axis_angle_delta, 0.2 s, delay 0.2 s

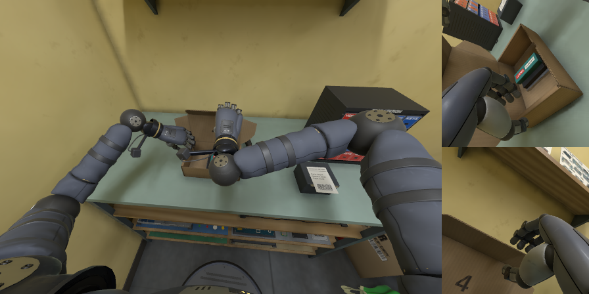R 544 55 275, 82 10 -56, 56 -4 83, 36, tips 15 21 124, 21 73 125, 4 71 125, -13 72 121, -27 75 109. L 544 219 112, 36 -6 -93, -5 100 -8, 34, tips 15 -22 124, 21 -72 125, 4 -71 125, -12 -72 121, -28 -74 109. Base. Head 7 46. Camera 130 10 570, 69 8 -72, 12 -99 0

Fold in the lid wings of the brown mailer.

right position: 0.2 -6.1 -0.2; rotation: 0.50 0.79 0.34 16.5; gripper: 3.5; thumb: 0.0 0.1 0.0; middle: 0.0 0.1 0.0; ring: 0.0 0.0 0.0; little: 0.0 0.0 0.0
left position: 0.1 1.8 2.6; rotation: -0.47 0.50 0.73 17.3; gripper: 3.4; thumb: 0.0 0.0 0.0; index: 0.0 0.1 0.0; middle: 0.0 0.0 0.0; little: 0.0 0.0 0.0
base: 0.0 0.0 0.0
